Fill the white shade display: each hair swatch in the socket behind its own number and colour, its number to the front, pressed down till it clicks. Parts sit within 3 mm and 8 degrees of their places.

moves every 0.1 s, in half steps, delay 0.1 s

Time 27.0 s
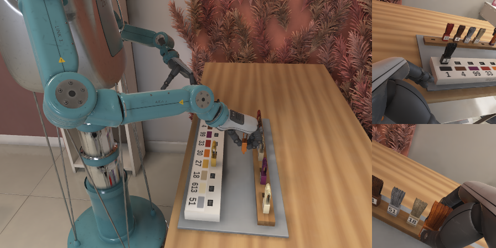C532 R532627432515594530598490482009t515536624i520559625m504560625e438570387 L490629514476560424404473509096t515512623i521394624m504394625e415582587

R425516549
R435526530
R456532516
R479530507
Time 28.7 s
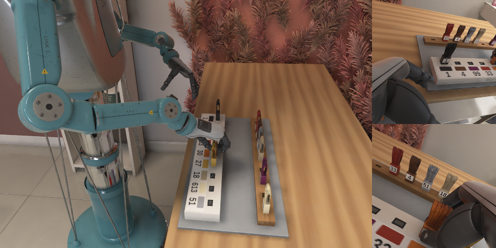C532 R517639440516593533598489484008t516536624i520559625m504559624e426576392 L490629514476560424404474509096t515512623i521394624m504394625e415582587

R498518498
R498506500e503498496
R498494500
R498494500
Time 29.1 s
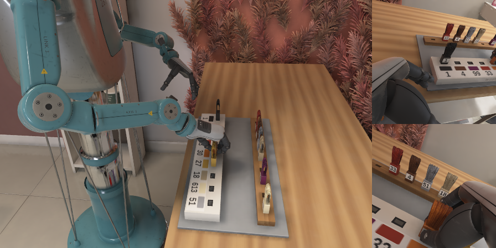C532 R517639440516593533598489484008t516536624i521559625m504559625e426575391 L490629514476560424404473509096t515512623i521394624m504394625e415582587

hold
hold
R500498500t501511496i500492497m500496498
R500500500t500499500i500499500m500499500
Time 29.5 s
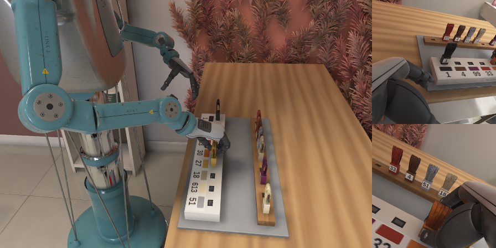C532 R517639440515593533598489484010t515535624i521560625m504560625e426575391 L490629514476560424404473509096t515512623i521394624m504394625e415582587

Rt500499500i500501500m500501500
R498496500t500499500i500502500m500502500
R498480498t500499500i500502500m500503500
R499460494t500498500i500502500m500503500
R499436488t500492500i500507500m500507500
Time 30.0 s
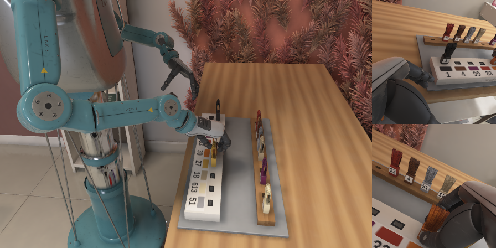C532 R517635439515593533598489484015t515533624i521562626m504563625e426574389 L490629514476560424404473509096t515512623i521394624m504394625e415582587

R500420486t500492500
R506424487
R519440490498500500500
R543460491498502500500
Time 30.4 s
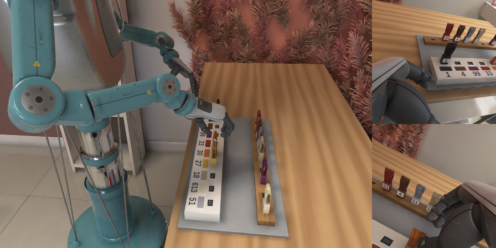C532 R519619436515593532598489484028t515526624i521569626m503569625e428568382 L490629514476560424404473509096t515512623i521394624m504394625e415582587

R565476488m501500500
R581494484
R590504479498500500500
R588516477498502500500
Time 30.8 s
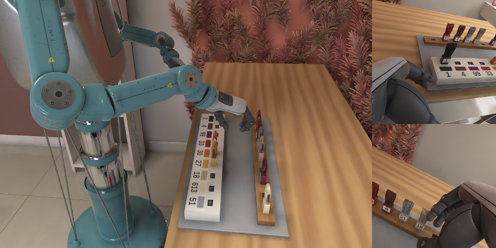C532 R535617433515594531598490484029t515525624i521569626m504569625e441568385 L490629514476560424404473509096t515512623i521394624m504394625e415582587

R580522478e561498525
R559524485498502500500
R539518489
R518510496
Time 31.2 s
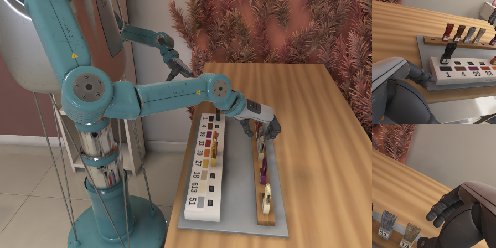C532 R548622430515594530598490483029t515525624i521569626m504569625e451568390 L490629514476560424404473509096t515512623i521394624m504394625e415582587

hold
hold
R504516503
R507534509t500502501i500497500m500497500
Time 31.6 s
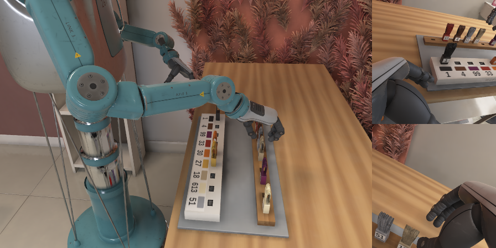C532 R549623430515594530598490483029t515525624i521569626m504569625e452568391 L490629514476560424404473509096t515512623i521394624m504394625e415582587

R508552517t500502500i500497499m500499500
R509562521t501510498i500492498m500496499
R506562519t500503499i500497499m500499499
R504552514t500507498i500496499m500497499
